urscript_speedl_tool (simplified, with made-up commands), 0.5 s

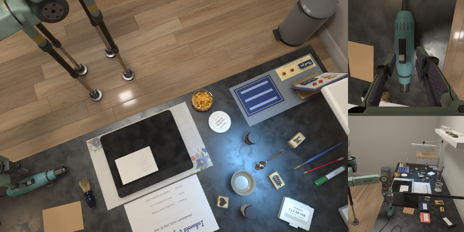R -543 794 -31, -3 98 -22, -38 19 91, 39. Base. Camera 886, -1 97 24, 100 1 0

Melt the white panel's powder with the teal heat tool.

speedl(in_tool([0.002, 0.003, -0.003, 0.06, 0.04, 0.01]), a=5)
rq_move(112)
set_base([0.000, 0.000, 0.000])
